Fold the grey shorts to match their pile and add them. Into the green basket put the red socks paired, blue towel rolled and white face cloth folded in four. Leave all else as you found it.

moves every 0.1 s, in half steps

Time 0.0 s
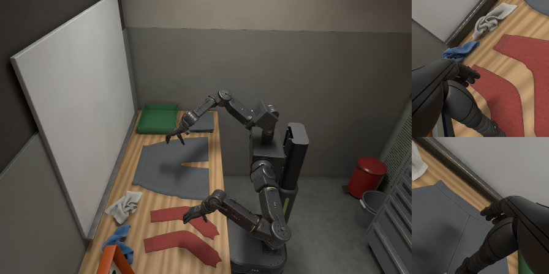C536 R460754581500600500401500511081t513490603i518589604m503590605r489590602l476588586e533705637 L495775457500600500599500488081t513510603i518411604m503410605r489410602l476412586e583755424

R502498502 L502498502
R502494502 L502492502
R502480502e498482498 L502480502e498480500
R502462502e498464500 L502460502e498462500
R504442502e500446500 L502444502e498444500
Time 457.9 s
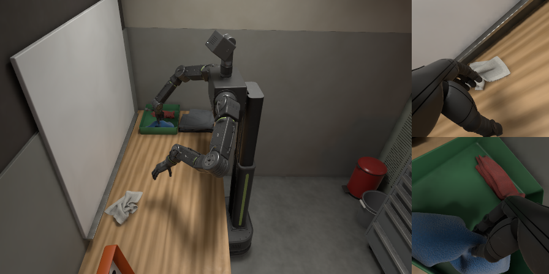C536 R415792697500598480499520598005t504522604i518538604m503541607r489541603l477574592e467691694 L447767523500600500599500511070t512502604i518419606m503419605r489419602l477420589e517697470

R502512498
R502512496
R502514498
R502514498
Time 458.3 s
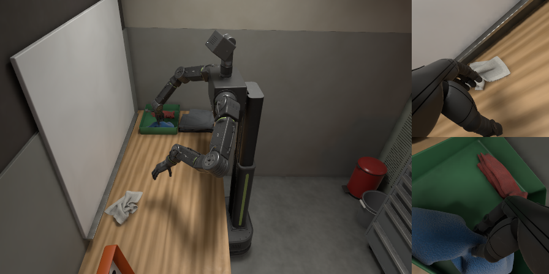C536 R415795697500598480499520598005t504522604i518538604m503541607r489541603l477574592e467693693 L447767523500600500599500511070t512502604i518419606m503419605r489419602l477420589e517697470

R502514498
R502512498
R502512498
R502512498
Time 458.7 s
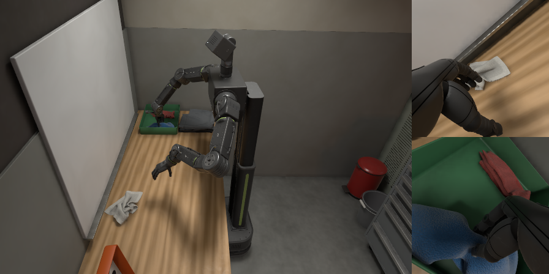C536 R415797697500598480499520598005t504522604i518538604m503541607r489541603l477574592e467695691 L447767523500600500599500511070t512502604i518419606m503419605r489419602l477420589e517697470

R502514498
R502514498
R502514498
R502512498
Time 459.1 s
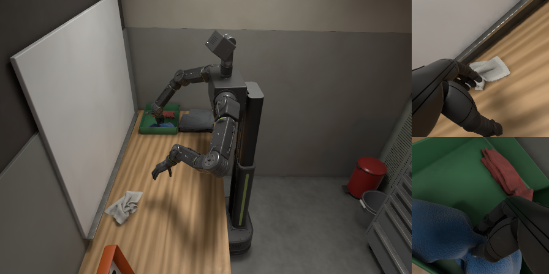C536 R415800696500598480499520598005t504522604i518538604m503541607r489541603l477574592e466697690 L447767523500600500599500511070t512502604i518419606m503419605r489419602l477420589e517697470

R502512498498500500500
hold
R502506500
Ri496480488
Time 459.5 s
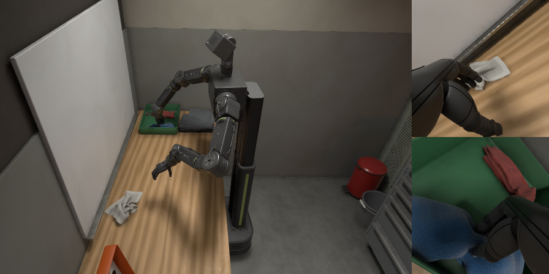C536 R415801696501598479499521598005t504522604i518538604m503541607r489541603l477574592e466698689 L447767523500600500599500511070t512502604i518419606m503419605r489419602l477420589e517697470

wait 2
R502500502t513542480i497483490m502489493r501496498
R502498502t510525492i499501499m501504498r500506500
R502496506t508498501i500522503m500520500r499523501l500498500
R502496508t508485500i501529501m501525499r499529500l501496500
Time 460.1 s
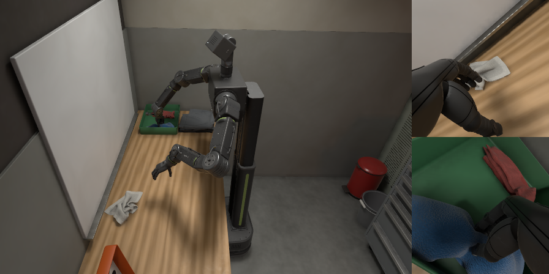C536 R415801696501598479499521598011t506524604i518546606m503550607r489549604l477573592e466698689 L447767523500600500599500511070t512502604i518419606m503419605r489419602l477420589e517697470

R502494510502500500500t508482500i499526499m501520498r500520499l501498500
R502494508t506483499i499517498m501514498r501507499l500501499
R502492508t504490499i499506499m500506500r501504499
R502492508t501498500
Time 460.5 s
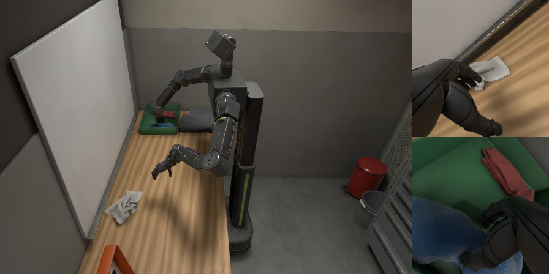C536 R415800698501598479499521598055t515504604i517572605m504571605r489569603l477572592e467697690 L447767523500600500599500511070t512502604i518419606m503419605r489419602l477420589e517697470

R502490508t498503500i500498500l500501500
R502492508t498504501m500499500
R502494506t499503501e496492500
R502496504
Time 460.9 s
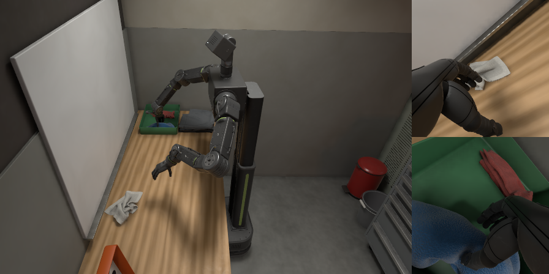C536 R415799699501598480499520598051t513507605i517571605m503571605r489571602l477573592e467697690 L447767523500600500599500511070t512502604i518419606m503419605r489419602l477420589e517697470

R502496502
hold
hold
hold
hold
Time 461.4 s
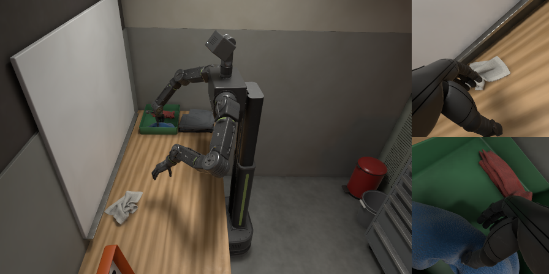C536 R415799700501598480499520598051t513507605i517570605m503571605r489571602l477573592e466696691 L447767523500600500599500511070t512502604i518419606m503419605r489419602l477420589e517698470

R502484500502500502500
R504466500
R504444500504502500500
R506432500504500500500
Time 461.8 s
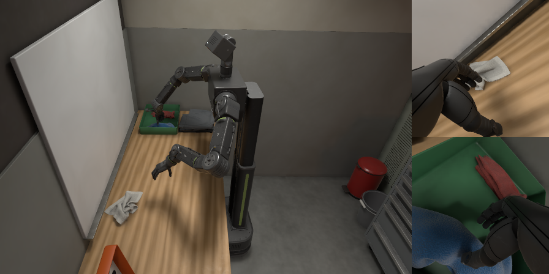C536 R415793700500598481499519598051t513507605i517570605m503571605r489571602l477573592e467692693 L447767523500600500599500511070t512502604i518419606m503419605r489419602l477420589e517698470

R508426498506496500500
R512426496504490500500
R522428491504486500500
R533430487504482500500e532450541
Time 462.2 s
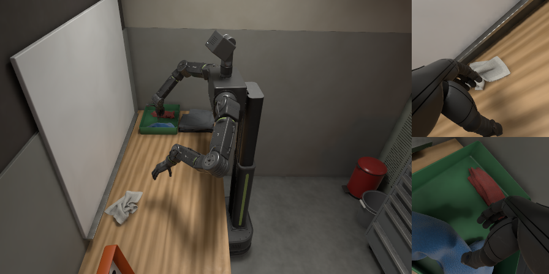C536 R417781699500599484493516598050t513507605i517570605m503571605r489571602l477573592e471684700 L447767523500600500599500511070t512502604i518419606m503419605r489419602l477420589e517698470

R543436484504482500500
R545444482504482500500
R541458482502486500500
R533468483502490500500
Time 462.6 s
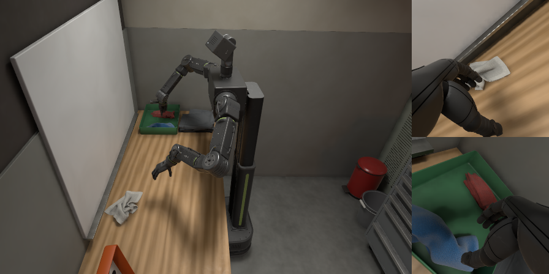C536 R424772696501599486483514598050t513507605i517570605m503571605r489571602l477573592e478677707 L448767523500600500599500511070t512502604i518419606m503419605r489419602l477420589e517698470

R522482491
hold
hold
hold
hold
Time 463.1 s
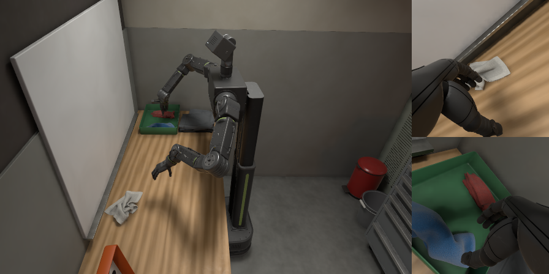C536 R426770696502599487482513597050t513507605i517570605m503571605r489571602l477573592e480676708 L447767523500600500599500511070t512502604i518419606m503419605r489419602l477420589e517698470

hold
hold
hold
R502498500500498500500
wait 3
R506506500500496500500t500494500i500507501m500506500r500506500l500505499
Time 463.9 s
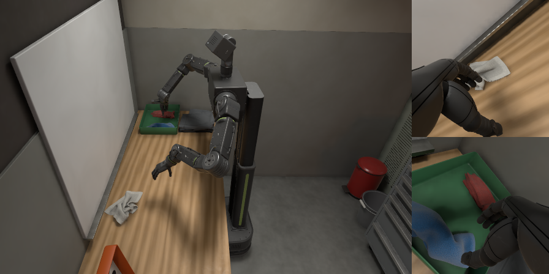C536 R426770696502599487481513597050t513507605i517570605m503571605r489571602l477573592e480676709 L447767523500600500599500511070t512502604i518419606m503419605r489419602l477420589e517698470

R508514502500492500500t500488500i500512501m500512500r500512500l500510497
R512524502502486500500t500484499i500513500m500516500r500513500l500512495
R512530504502482500500t500488498i500509499m500513500r500512499l500510495
R514534505502478500500i500507498e506520500
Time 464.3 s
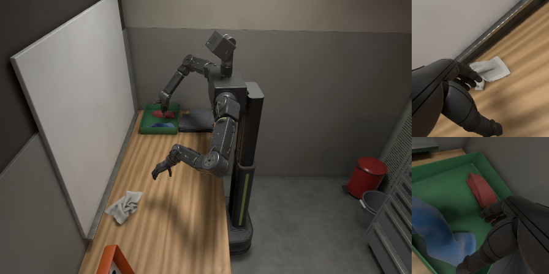C536 R427774696503599488475513596081t513492604i517585605m503587606r489586602l477584588e480677709 L447767523500600500599500511070t512502604i518419606m503419605r489419602l477420589e517698470

R514538505502478502500r500504500
R516538505502478502500
R514536505502478502500t500499500
R516536505504476500500
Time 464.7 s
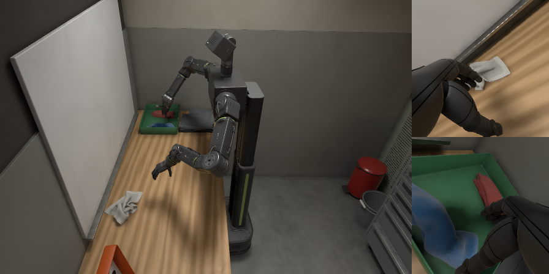C536 R429780697504599489463512592081t513490603i517589604m503589606r489590602l477587586e481681709 L447767523500600500599500511070t512502604i518419606m503419605r489419602l477420589e517697470

R514536505504476500500e504522498
R514534505504478502500e508522500
R512530504502482502500
R510524504502484502500
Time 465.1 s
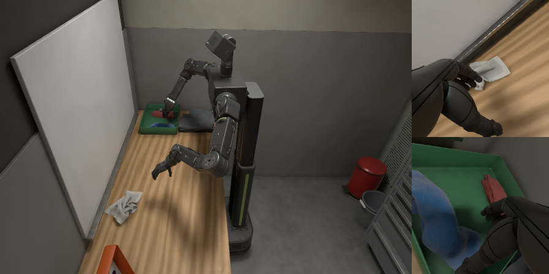C536 R431787698505600492451509587081t513489603i517589604m503589606r489590602l477587586e482684709 L447767523500600500599500511070t512502604i518419606m503419605r489419602l477420589e517698470

R508518502500488500500
R506510500
hold
hold
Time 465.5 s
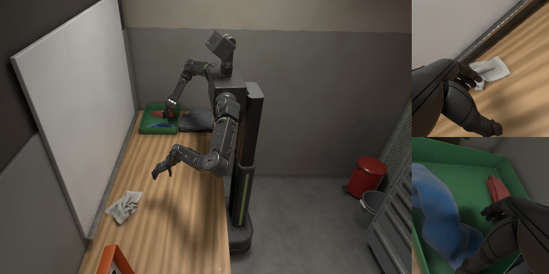C536 R432789698505600492446510584081t513489603i517589604m503589606r489590602l477587586e482685708 L447767523500600500599500511070t512502604i518419606m503419605r489419602l477420589e517698470

hold
R502506500
R502516500502500502500
R502526500
R502534500
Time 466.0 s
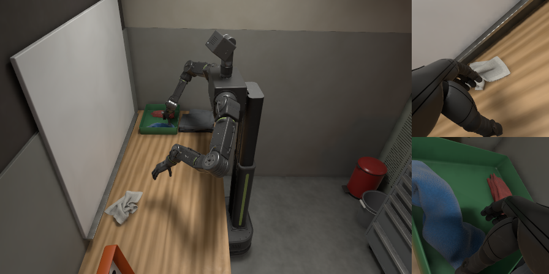C536 R432792698505600493446509584081t513489603i517589604m503589606r489590602l477587586e482687708 L447767523500600500599500511070t512502604i518419606m503419605r489419602l477420589e517698470

R502538502502500502500
R502540502504500502500
R504540502
R502540502504500502500
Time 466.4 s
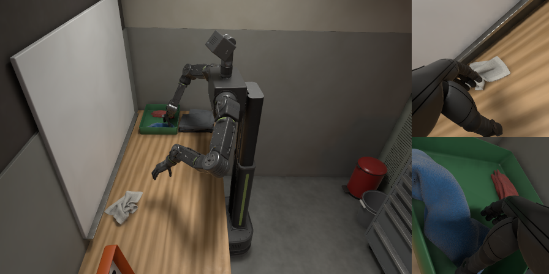C536 R432799699504600494446507584081t513489603i517589604m503589606r489590602l477587586e479691705 L447767523500600500599500511070t512502604i518419606m503419605r489419602l477420589e517698470

R502538502
R502534502502500502500
R504528500
R502520500502500502500
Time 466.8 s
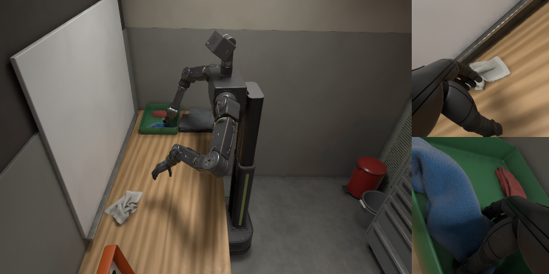C536 R432805699503600495446506584081t513489603i517589604m503589606r489590602l477587586e478696701 L447767523500600500599500511070t512502604i518419606m503419605r489419602l477420589e517698470

hold
hold
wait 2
Rt500502500i500496501m500499499r500499500l500498501
Rt500507501i500488501m500493499r500493500l500494503
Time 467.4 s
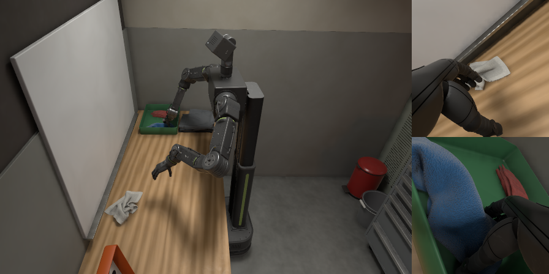C536 R432806699503600496446505584081t513490603i517588604m503589605r489590602l477586587e478697701 L447767523500600500599500511070t512502604i518419606m503419605r489419602l477420589e517698470

Rt500512501i500484501m500488500r500489500l500490505
Rt500515500i500487500m500487500r500489500l500489503
Rt500513500i500488500m500487500r500489500l500488502
Rt500513500i500488500m500488500r500489500l500489500
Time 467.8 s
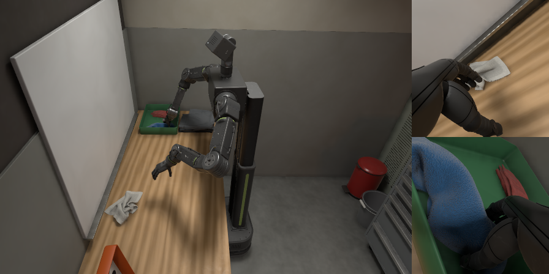C536 R432806699503600496446505584054t513506604i517571605m503574605r489576603l477572592e478697701 L447767523500600500599500511070t512502604i518419606m503419605r489419602l477420589e517698470

Rt500514500i500488500m500488500r500489500l500488500
Rt500512500i500488500m500488500r500488500l500489500
Rt500510500i500495500m500488500r500488500l500495500
Rt500508500i500495500m500495500r500489499l500495500
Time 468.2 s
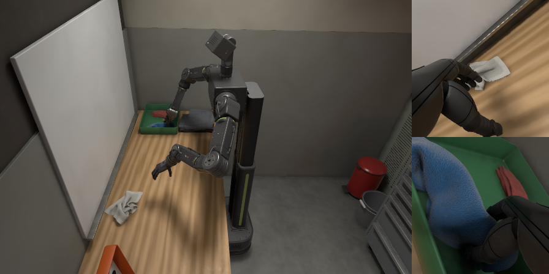C536 R432806699503600496446505584028t513518605i517558605m503559605r489561603l477559592e478697701 L447767523500600500599500511070t512502604i518419606m503419605r489419602l477420589e517698470

Rt500503500i500496500m500495500r500494499
R502500500t500505500r500496500
Rt500506499i500496499m500498500r500495500l500496500
Rt502523493i500488496m500494498r500494500l500495500
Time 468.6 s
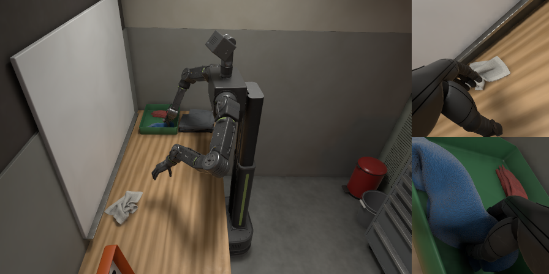C536 R432806699503600496446505584023t512520605i517556606m503555605r489554602l477555592e478697701 L447767523500600500599500511070t512502604i518419606m503419605r489419602l477420589e517698470

Rt504535485i500481493m500490496
Rt504531486m500492497r500497500
Rt503524490i499486495r500497500l500498500
Rt503519493i499488497m500495499
Rt502514495i499490497m500496499l500498500
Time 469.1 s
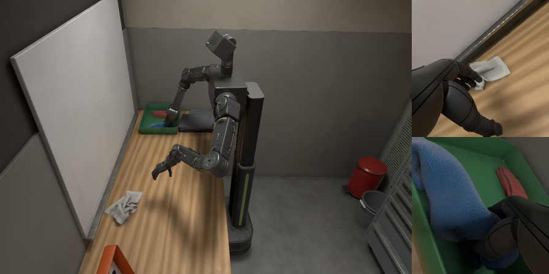C536 R432806699503600496446505584012t512528604i518553605m503552605r489550603l477550592e478697701 L447767523500600500599500511070t512502604i518419606m503419605r489419602l477420589e517698470

Rt502510497i499491498m500497499r501497499l500498500
Rt501508498i499493498m500497499r501497499l500498500
Rt501506499i499494499m500498500
Rt501505499i500495499
Rt501504499m500499500r500498500
Rt501504499i500496499
Rt500503499
Rt500503500
hold
hold
Ri500497499
hold
Rl500499500
Rt500503499
hold
Ri500497500
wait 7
R504494500498502500500e496492500
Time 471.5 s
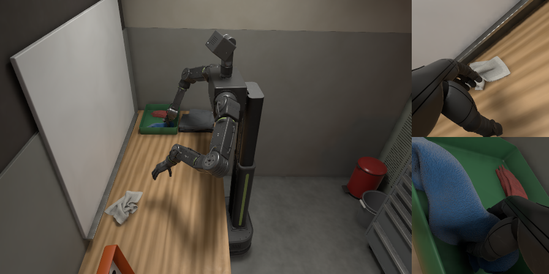C536 R432806699503600496446505584017t512523605i518553606m503552605r490547603l476547592e478697701 L447767523500600500599500511070t512502604i518419606m503419605r489419602l477420589e517698470

R504486502498506500500
R506474504496512498500
R508466506494518498500
R508462508494520498500r500499500
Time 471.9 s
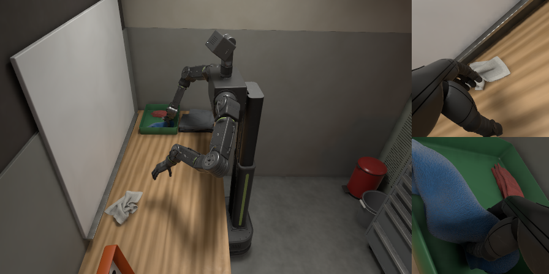C536 R432803700503600494451507587017t512523605i518553606m503552605r490547602l476547592e478694702 L447767523500600500599500511070t512502604i518419606m503419605r489419602l477420589e517697470

R510462510494520498500
R510462510494520498500
R510464510494520498500
R510464510496522498500
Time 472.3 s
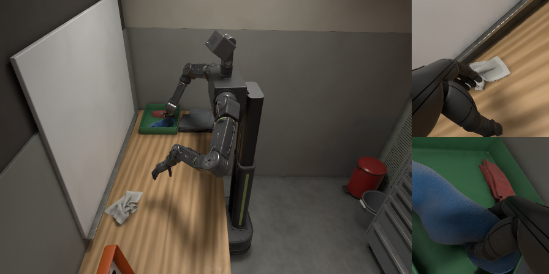C536 R434796702503599490462510592017t512523605i518553606m503552605r489547603l476547592e481690706 L447767523500600500599500511070t512502604i518419606m503419605r489419602l477420589e517697470

R510466512496522498500
R512468512498522498500
R512470512496520500500
R512472512498520500500
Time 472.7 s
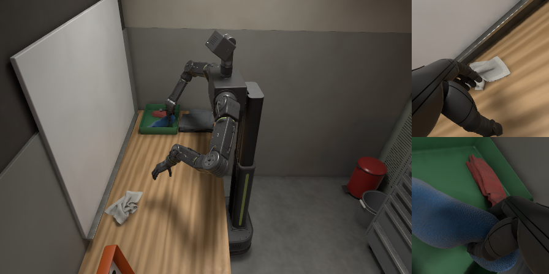C536 R435791704503599488474512596017t511523605i518553606m503552605r489547603l476547592e483687708 L447767523500600500599500511070t512502604i518419606m503419605r489419602l477420589e517697470

R512474510496518500500
R510478510498516498500
R508484508498512500500
hold
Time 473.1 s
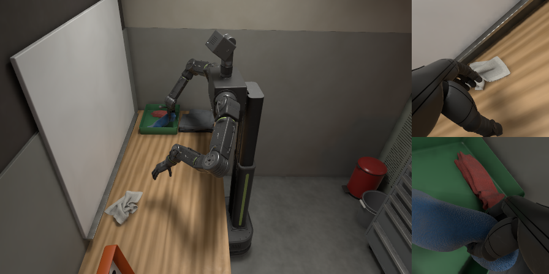C536 R436787705502599486483514598017t511523605i518553606m503552605r489547603l476547592e485685710 L447767523500600500599500511070t512502604i518419606m503419605r489419602l477420589e517697470

hold
hold
hold
R502504496500502500500
R502510490
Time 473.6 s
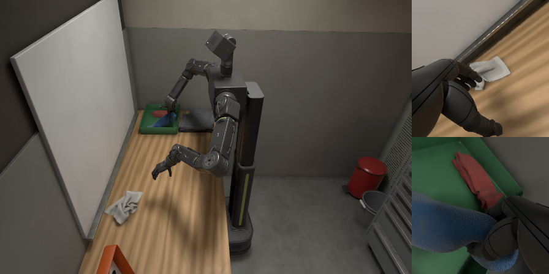C536 R436787706501599486485514598017t511523605i518553606m503552605r489547603l476547592e485684710 L447767523500600500599500511070t512502604i518419606m503419605r489419602l477420589e517697470

R501520484500504498500
R501526480500506498500e471516479
R499532478500508500500
R499532478500508500500
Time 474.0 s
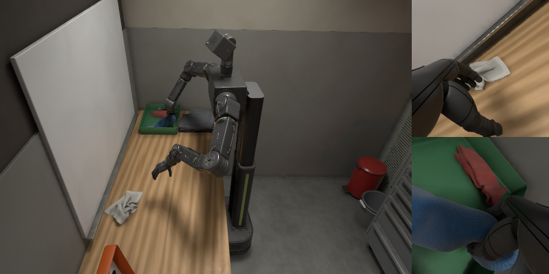C536 R436792702502599486488514598017t511523605i518553606m503552605r489547603l476547592e482687707 L447767523500600500599500511070t512502604i518419606m503419605r489419602l477420589e517697470

R501534480500508500500
R503534480500508500500
R503534482
R503534482500506500500
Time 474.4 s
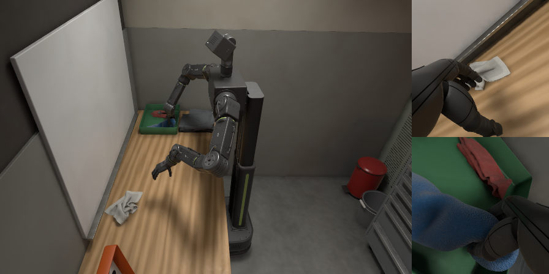C536 R436798699501599486492514599017t511523605i518553606m503552605r489547603l476547592e479691704 L447767523500600500599500511070t512502604i518419606m503419605r489419602l477420589e517697470

R503532482
R505530484502504500500
R504524488
R504518492500502500500
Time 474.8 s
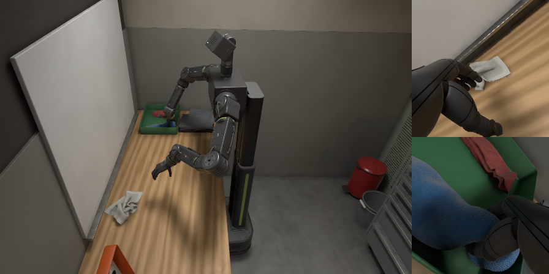C536 R436803697501599486494514599017t511523605i518553606m503552605r489547603l476547592e476695700 L447767523500600500599500511070t512502604i518419606m503419605r489419602l477420589e517697470

R502510496500502500500
hold
hold
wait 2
R502498502t501498500i500504500m500506500r500507501l499507502
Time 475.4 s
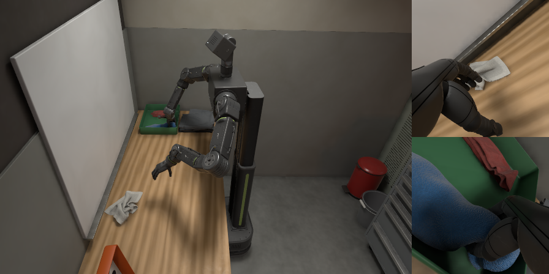C536 R436804697501599486495514599017t511523605i518553606m503552605r489547603l476548592e476696699 L447767523500600500599500511070t512502604i518419606m503419605r489419602l477420589e517697470

R502496504t501487501i500515501m500516501r500515501l498519502
R502494506t501481500i500522499m500523500r500524500l501523500
R500494506t501483500i499518499l501519498
R500494504500500502500t501490499l501512497
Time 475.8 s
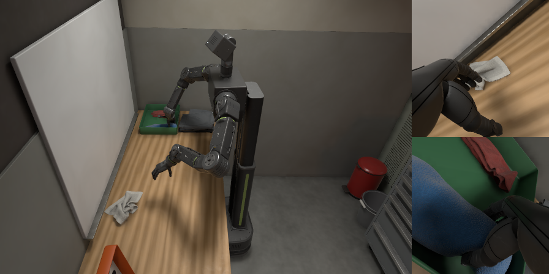C536 R436804697501599486495514599058t512504605i518574606m503575606r489570603l476573593e476696700 L447767523500600500599500511070t512502604i518419606m503419605r489419602l477420589e517697470

R500496504r500508499l501508497
R502496502i500501500
Rr500504499
hold
hold
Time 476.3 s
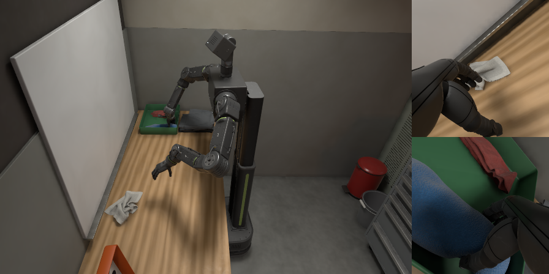C536 R436803698500599486495514599062t513502605i517576606m503576605r489577602l478576591e477696700 L447767523500600500599500511070t512502604i518419606m503419605r489419602l477420589e517697470

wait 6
R502484502500498500500
R502466504
R500444504500494500500
R498432502498492500500e517454531
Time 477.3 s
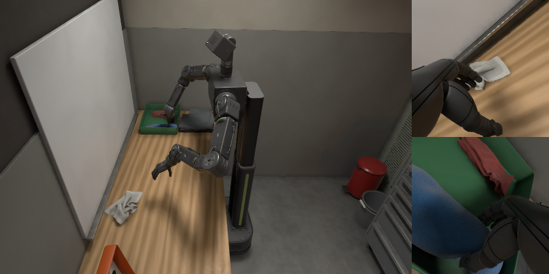C536 R436799698501599486494514599062t513502605i517576606m503576605r489577602l478576591e478693703 L447767523500600500599500511070t512502604i518419606m503419605r489419602l477420589e517697470

R496424502498490500500e517448531
R494422500498488500500e519452529
R488424500500484500500e521462525
R480426495500480500500
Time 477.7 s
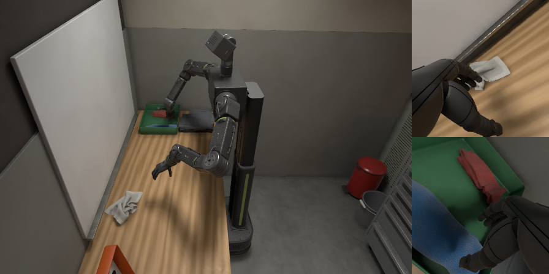C536 R435786698502599486487514598062t513502605i517576606m503576605r489577602l478576591e482684708 L447767523500600500599500511070t512502604i518419606m503419605r489419602l477420589e517698470

R472432495500480500500
R466438493500482500500
R470452493500484500500
R476464493500488500500
